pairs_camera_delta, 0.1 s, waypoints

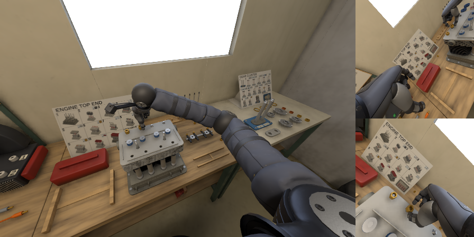R -169 29 552, 1 78 62, -51 -53 68, 12, tips 15 27 125, 15 65 125, 7 43 73, -10 40 64, -22 39 58. L -507 115 291, 0 78 62, -3 62 -78, 43, tips 15 -7 125, 15 -87 126, 6 -43 74, -10 -40 66, -22 -39 60. Base. Head -23 39. Camera 623, 0 -78 -63

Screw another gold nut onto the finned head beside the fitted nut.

R: position x=-17 y=+6 z=-7 rotation rx=+0.6 ry=+0.7 rz=+1.1 grip=-2 thumb thumb_x=+0 thumb_y=+3 thumb_z=-1 index index_x=+1 index_y=-1 index_z=+0 middle middle_x=+0 middle_y=+0 middle_z=+1 ring ring_x=+0 ring_y=+0 ring_z=+1 little little_x=+1 little_y=+0 little_z=+1 | L: position x=+0 y=+0 z=+1 rotation rx=+0.1 ry=+0.0 rz=-0.3 grip=-1 thumb thumb_x=+0 thumb_y=+0 thumb_z=+0 index index_x=+0 index_y=+0 index_z=+0 middle middle_x=+0 middle_y=+0 middle_z=-1 ring ring_x=+0 ring_y=+1 ring_z=-1 little little_x=+0 little_y=+0 little_z=+0 | base forward=+0 left=+0 turn_left=+0.0 | head pan=+0.2 tilt=+0.1
